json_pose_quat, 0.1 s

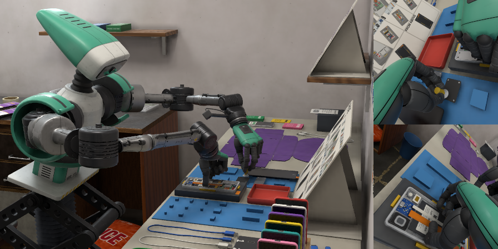R 512 14 23, 0 7 -100, 0 100 7, 17, tips 17 24 106, 17 69 108, 6 44 74, -10 40 66, -21 39 60. L 605 117 47, 4 -3 -100, -70 71 -4, 5, tips 15 -36 124, 25 -55 126, 6 -56 125, -10 -43 57, -22 -42 52. Base. Camera 907 -1483 614, -29 92 -25, 96 29 -2
{"right": {"position": [0.512, 0.014, 0.023], "rotation": [0.002, 0.000, 0.999, 0.035], "gripper": 0.017, "thumb": [0.017, 0.024, 0.106], "index": [0.017, 0.069, 0.108], "middle": [0.006, 0.044, 0.074], "ring": [-0.010, 0.040, 0.066], "little": [-0.021, 0.039, 0.060]}, "left": {"position": [0.605, 0.117, 0.047], "rotation": [0.011, -0.379, 0.925, -0.019], "gripper": 0.005, "thumb": [0.015, -0.036, 0.124], "index": [0.025, -0.055, 0.126], "middle": [0.006, -0.056, 0.125], "ring": [-0.010, -0.043, 0.057], "little": [-0.022, -0.042, 0.052]}, "base": [0.000, 0.000, 0.000]}

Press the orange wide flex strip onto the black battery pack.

{"right": {"position": [0.512, 0.015, 0.019], "rotation": [0.001, 0.000, 0.999, 0.036], "thumb": [0.016, 0.024, 0.107], "ring": [-0.010, 0.040, 0.065], "little": [-0.021, 0.039, 0.059]}, "left": {"gripper": 0.000, "thumb": [0.016, -0.045, 0.122], "index": [0.023, -0.049, 0.124], "middle": [0.006, -0.052, 0.123]}}
